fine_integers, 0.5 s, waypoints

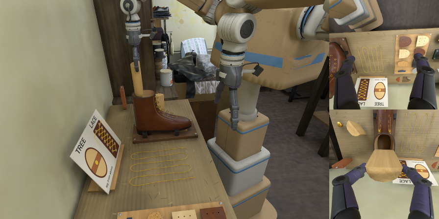R 468 -215 386, 1 -1 -100, 35 94 0, 67, tips 0 -43 146, 0 41 147. L 332 210 335, 0 -1 -100, 35 94 -1, 126, tips 0 75 146, 0 -74 147. Base. Camera 689 585 642, -34 -79 -51, -91 42 -5
46762,-21473,38579,5574,30775,-42,6726,0,-4277,14570,0,4109,14653,33232,21022,33500,5533,30911,-88,12610,0,7456,14602,0,-7402,14657,0,0,0

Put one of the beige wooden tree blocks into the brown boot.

47073,-21671,31529,5564,30478,-87,5247,0,-1405,13975,0,-100,13361,33226,20974,33507,5531,30917,-88,12610,0,7456,14602,0,-7402,14657,7,0,4
